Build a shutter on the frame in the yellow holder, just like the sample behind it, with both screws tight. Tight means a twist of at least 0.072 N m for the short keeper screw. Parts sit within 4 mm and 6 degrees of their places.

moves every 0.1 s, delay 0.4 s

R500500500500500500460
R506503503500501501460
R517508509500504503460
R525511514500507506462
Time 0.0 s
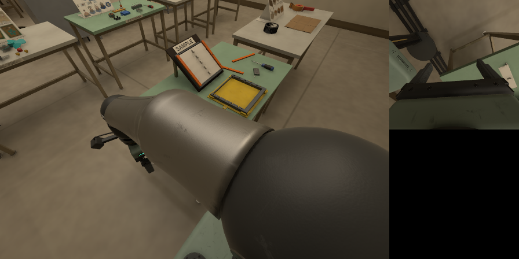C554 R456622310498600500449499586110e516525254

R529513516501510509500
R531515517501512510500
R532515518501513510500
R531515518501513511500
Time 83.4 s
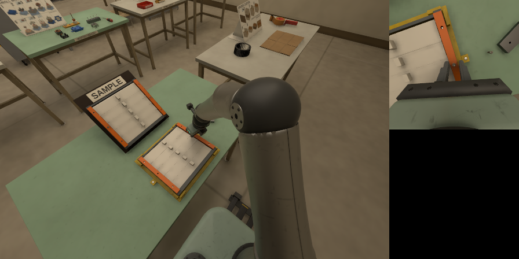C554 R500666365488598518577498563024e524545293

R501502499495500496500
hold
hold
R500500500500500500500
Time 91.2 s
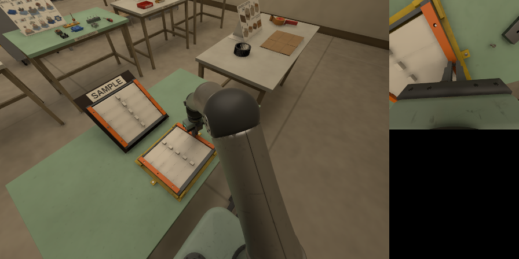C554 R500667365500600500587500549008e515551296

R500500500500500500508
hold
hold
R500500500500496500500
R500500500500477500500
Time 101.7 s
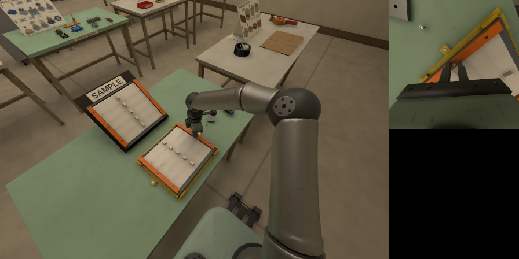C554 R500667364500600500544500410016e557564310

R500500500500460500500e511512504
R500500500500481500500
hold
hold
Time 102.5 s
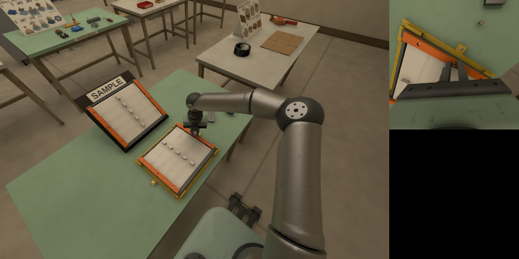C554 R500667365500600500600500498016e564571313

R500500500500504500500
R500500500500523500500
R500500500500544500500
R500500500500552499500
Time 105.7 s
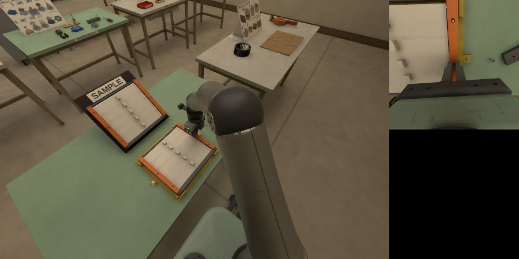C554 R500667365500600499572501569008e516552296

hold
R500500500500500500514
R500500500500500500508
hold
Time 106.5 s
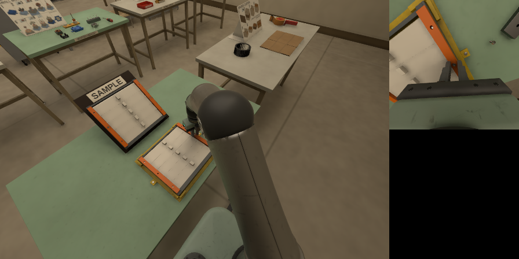C554 R500667365500600500588500547016e513552295

R500500500500447500500
R500499500500447500500e521499507
R500499500500448500500
R500500500500447500500
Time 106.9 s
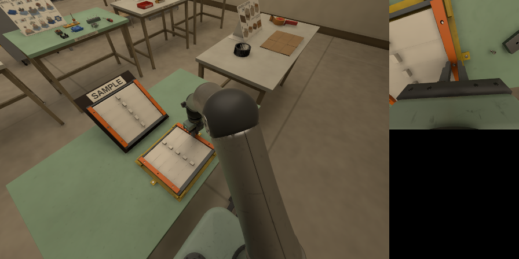C554 R500668365500600500559500581016e517551297

R500501499499447500500
R500500500499447500500
R500500500500448501500
R500500500500448501500
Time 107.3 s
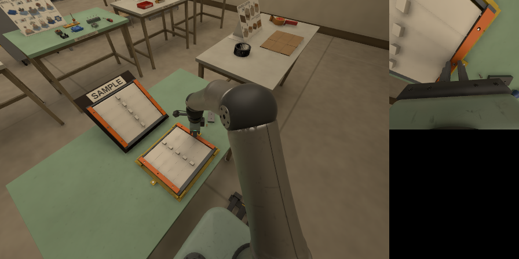C554 R500667365500600500480500598016e526551299

R500500500500447500500
R500500500500447500500
R500500499500447500500
R500500500500448500500e520507507
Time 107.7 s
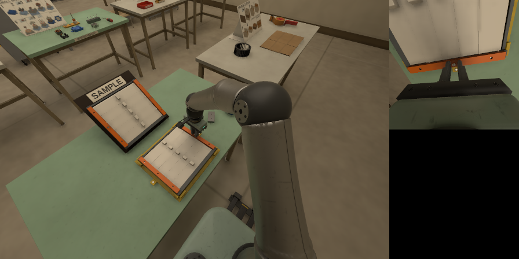C554 R500667365500600500415500552016e533552302

R500501500500448500500
R501501500500447500500
R500500500500447500500
R500500500500447500500
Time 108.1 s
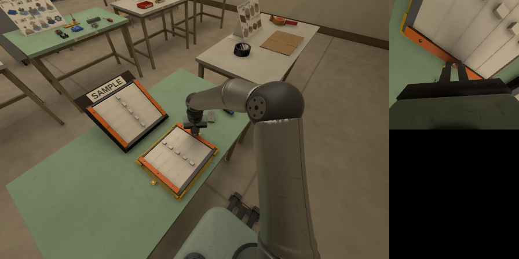C554 R500667364500600500404500473016e541555305

R500500500500447500500
R499500500499448500500
R500500500499448500500
R500500500500447501500
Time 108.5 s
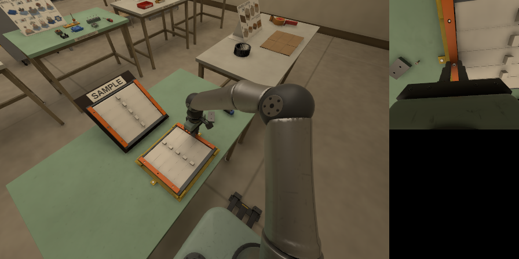C554 R500667364500600500455500411016e549558307

R500500500500447501500e517513505
R500501500500447500500
R500500500500447500500
R500500500500448500500
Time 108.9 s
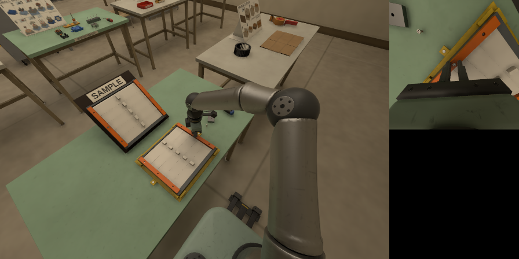C554 R500667365500600500534500406016e556563310

R500500500500448500500e514514505
R500500500500459501500
R500501500500481501500
hold
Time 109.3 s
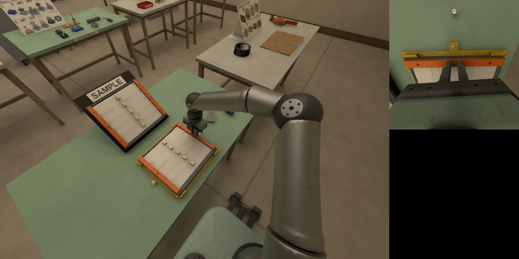C554 R500667365500600499592499461016e561568312

hold
hold
R500500500500500500484
hold
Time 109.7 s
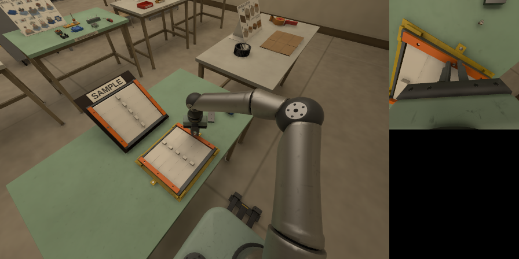C554 R500667365500600500600500497016e565572313

hold
hold
R500500500500512500500
R500500500500534500500
R500500500500549500500
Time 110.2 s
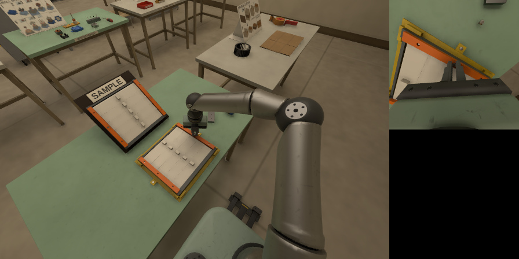C554 R500667365500600500600500497008e565572313

R500500500500553499500
R500500500500552499500
R500500500500552499500e488490495
R500500500500553500500
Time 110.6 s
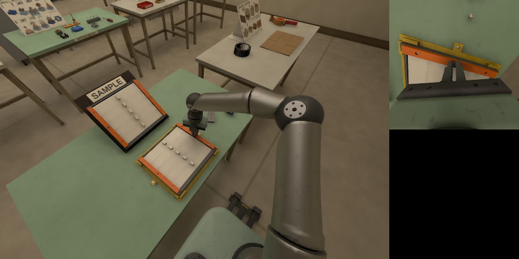C554 R500667365499600500593500463007e563570312

R500500500500553500500
R500500500500553500500
R500500500500553499500
R500500500500553499500
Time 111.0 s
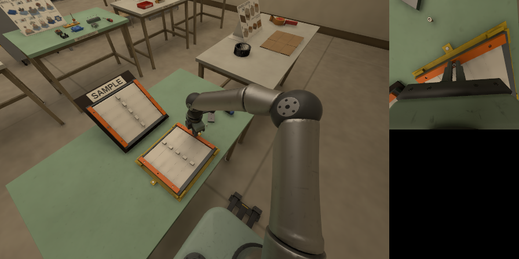C554 R500667365500600500527500404007e556563310

R500500500500553500500
R500500500500553500500
R500500500500552500500
R500500500500552500500e486494496
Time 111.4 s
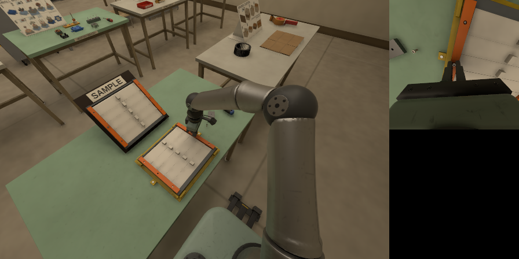C554 R500667364500600500447500415007e548558307

R500500500500553500500
R500500500500553500500
R500500500500553499500
R500500500500553499500
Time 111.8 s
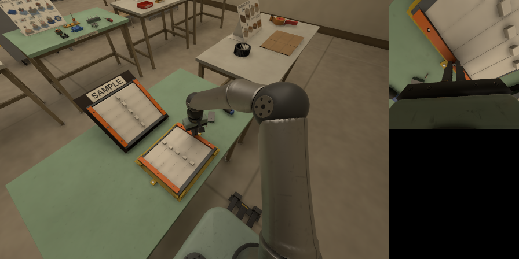C554 R500667364500600500402500480007e541554304

R500500500500553500500
R500500500500553500500
R500500500500552500500
R500500500500552500500
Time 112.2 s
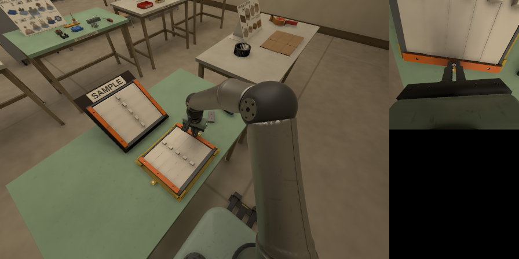C554 R500667364500600500419500559007e533552302

R500500500500553499500e485500495
R500500500500553499500
R500500500500552500500
R500500500500552500500
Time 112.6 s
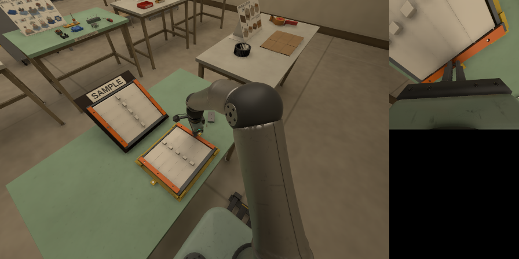C554 R500667364499600500488500599007e525551299

R500500500500553500500
R500500500500541499500
R500500500500518499500
R500500500500504500500
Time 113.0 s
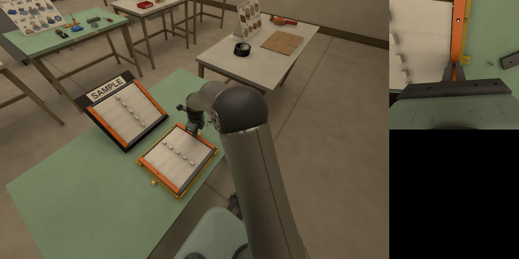C554 R500667365500600500565501576007e518551297

hold
hold
R500500500500499500514
R500500500500500500509
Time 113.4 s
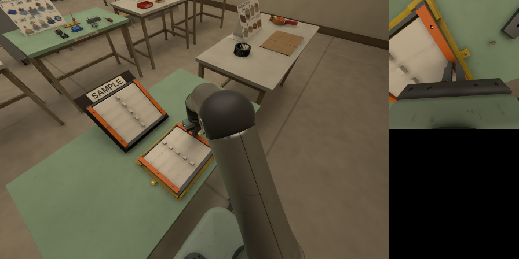C554 R500667365500600500588500548007e514552295

R500500500500500500500
hold
R500500500500489500500
R500500500500469500500
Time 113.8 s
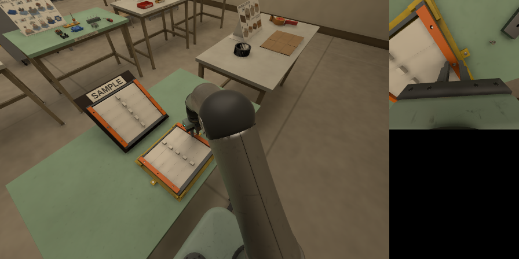C554 R500667365500600500588500547016e514552295

R500500500500456500500
R501500500500452500500
R500500500500452500500
R500500500500452501500
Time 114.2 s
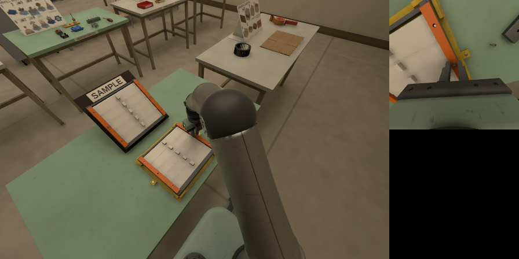C554 R500667365500600500575500566016e516552296

R500500500499452501500
R500500500500453500500
R500500500500452500500
R500499500500452500500e519502506
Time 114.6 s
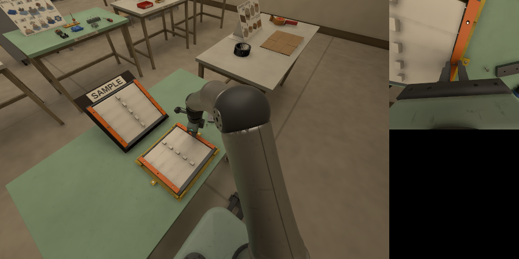C554 R500667365500600500510500600016e523551298

R500500500500452500500
R500500500500452500500
R500500500500453500500
R500501500499453500500
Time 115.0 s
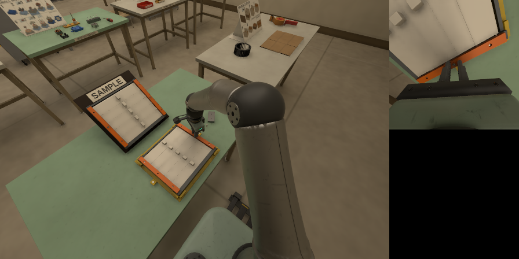C554 R500667365500600500447500585016e528551300

R500501499499452500500
R500500500500452501500
R500500500500463501500
R500500500500483500500
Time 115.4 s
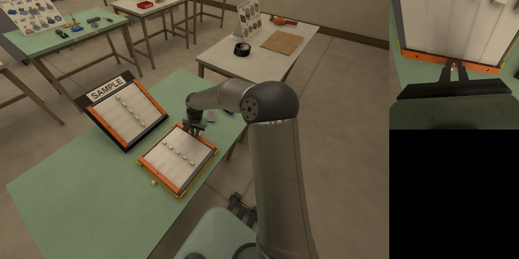C554 R500667365500600500402500518016e537553303

hold
hold
hold
R500500500500500500484
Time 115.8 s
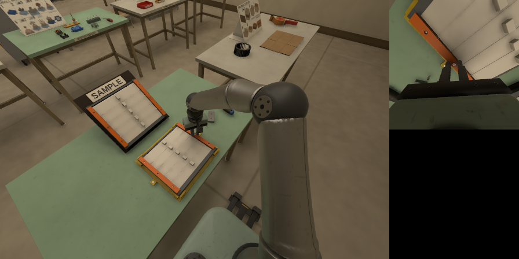C554 R500667365500600500406500467016e542555305

hold
hold
hold
R500500500500512500500
R500500500500534500500
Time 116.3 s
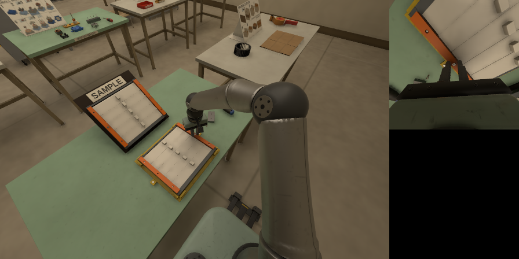C554 R500667365500600500406500466008e542555305

R500500500500548500500
R500500500500551499500e486496496
R500500500500551499500
R500500500500551500500
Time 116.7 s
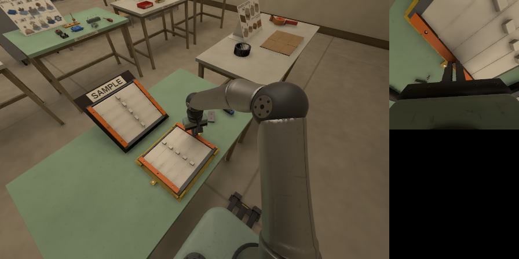C554 R500667365500600500402500480007e540554304

R500500500500551500500
R500500500500551500500
R500500500500551500500
R500500500500551499500
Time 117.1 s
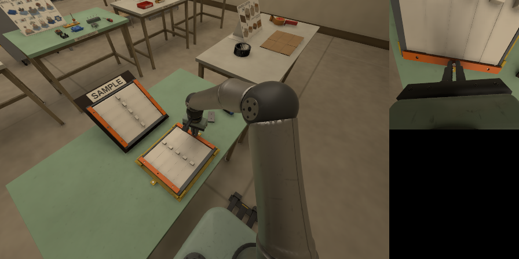C554 R500667364500600500412500548007e535553302

R500500500500551499500
R500500500500551500500
R500500500500551500500
R500500500500551499500
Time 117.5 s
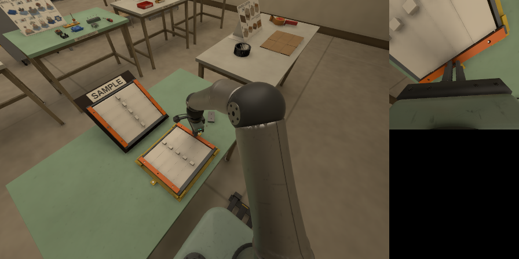C554 R500667364500600499482500598007e525551299

R500500500500539499500
R500500500500518500500
hold
R500500500500501500500
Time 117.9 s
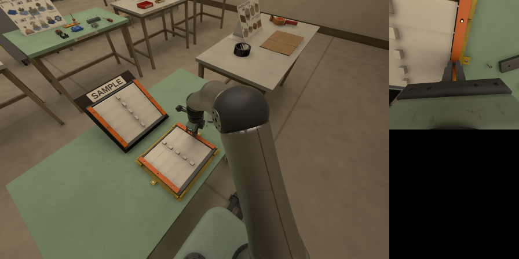C554 R500667364500600499558501582008e517552297

hold
hold
R500500500500500500521
hold
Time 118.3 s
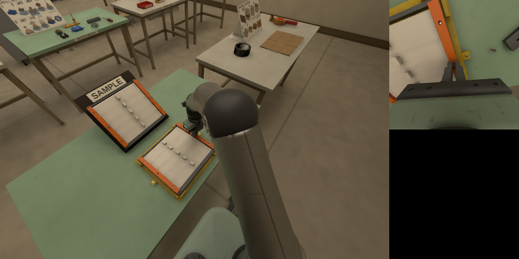C554 R500667364500600499577501564007e515552296

hold
hold
hold
hold
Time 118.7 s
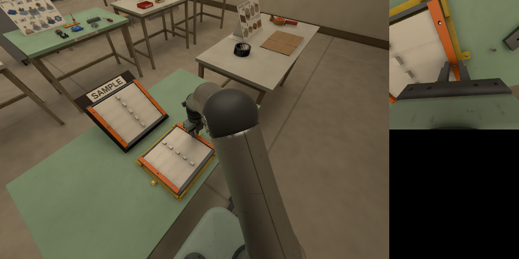C554 R500667365500600500577500564028e515552296

R503494503502500501500
R507489506505501503500
R508490508509503505500
R507494510511504507500
R509496511513504508500
R510497512514504509500
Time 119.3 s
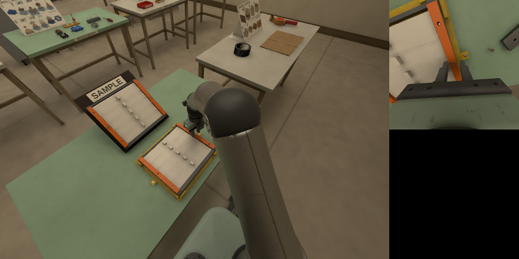C554 R502665366498600503577500563028e517549295

R509498511513504509500
R509498511513505509500
R509498511514505508500
R510497511514504508500
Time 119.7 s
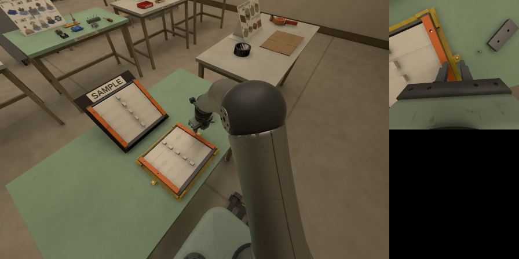C554 R505663370488597520581498559028e523545293

R510497511513504509500
R511497511513504509500
R510497511514504508500
R509496511513504508500e555520507
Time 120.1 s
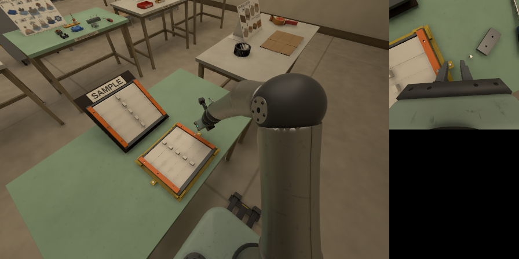C554 R509662376477587543586497552028e541542294

R508496510512504508500e547521505
R508498508510503507500e539521505
R509502507506501505500e528517504
R508505506503500502500e516513503
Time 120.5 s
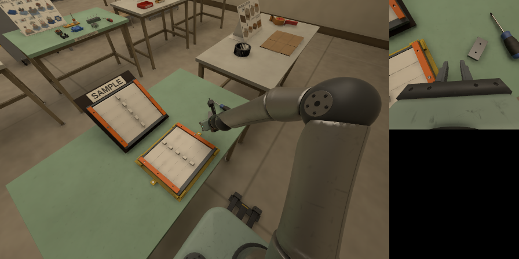C554 R514660380471573561589498545028e565548297

R504504504e507507502
hold
R500500500
hold
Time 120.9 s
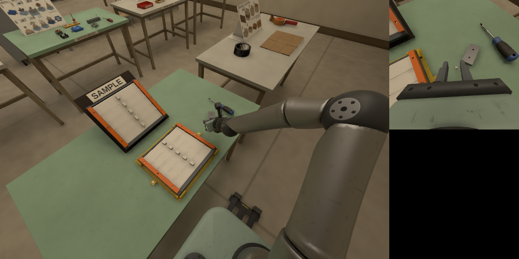C554 R518661384468564569591500542028e578555298

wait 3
R499508502500501500500
R498515504
R497518505
R498518504
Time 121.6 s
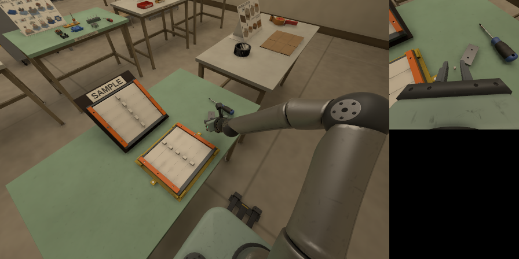C554 R518661384468564569590500543028e578556299

R499516504
R499511503
R499506501
hold
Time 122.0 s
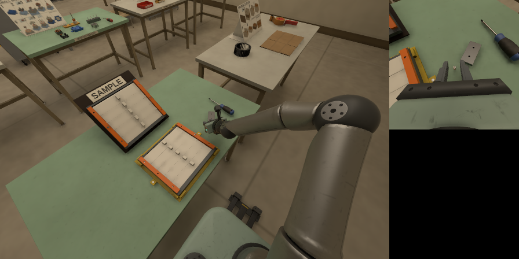C554 R517667386468564570591500542028e578561302

hold
hold
R500500500500500501472
hold
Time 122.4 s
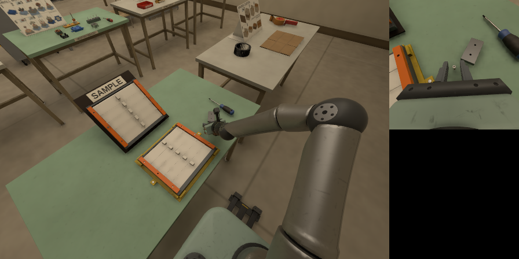C554 R517672387468564570591500542028e578565305

R500500500
hold
R500495500
R500486500
R500478500
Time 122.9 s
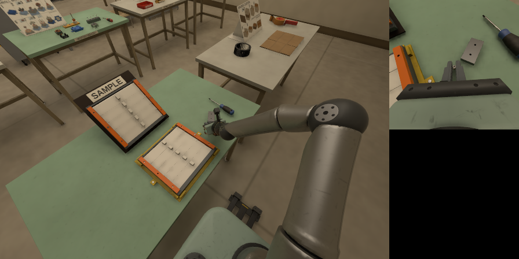C554 R517672387468564570591500542008e579566305

R500473500
R500478500
R500490500
hold
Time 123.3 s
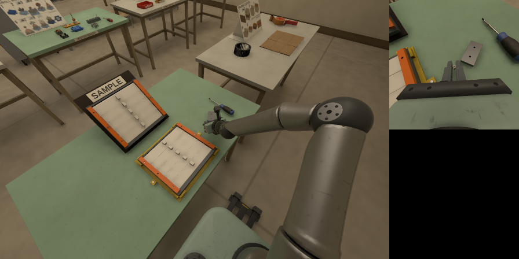C554 R517667387468564570591500542008e579563304

hold
hold
R493493492500498499500
R484487481499496499500
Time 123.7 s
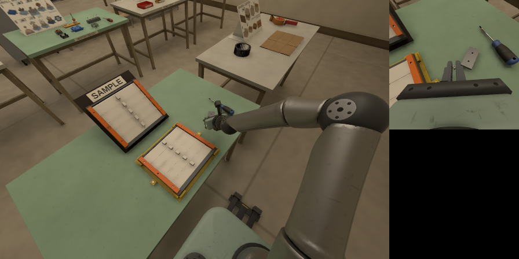C554 R517660387468564570591500542008e577557300

R474490469499492499500
R468496461499488499500e494488492
R465499457499487499500e492489494
R463500456498487498500e491492496
R463500457498487498500e490493496
